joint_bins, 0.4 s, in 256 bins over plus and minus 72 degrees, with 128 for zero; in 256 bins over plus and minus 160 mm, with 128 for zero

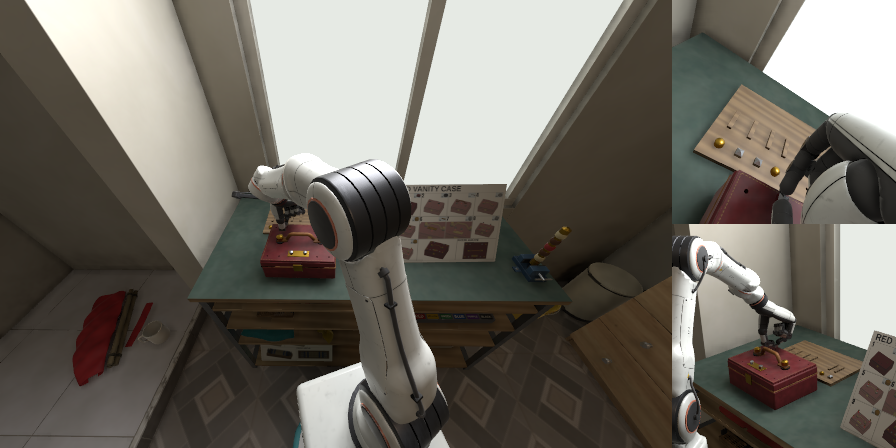R joints -16 20 99 -47 46 52, 695 122 112, -4 3 -100, 91 -42 -5, 0, tips 24 51 155, 26 81 157, 9 64 89, -14 61 79, -31 60 72. Torso joints 496. Base. Camera 21 132 709, 70 -22 -68, -30 -95 0

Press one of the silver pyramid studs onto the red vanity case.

128 127 130 130 126 127 0 128 128 128 128 128 128 128 128 128 128 128 128 128 128 128 128 128 128 128
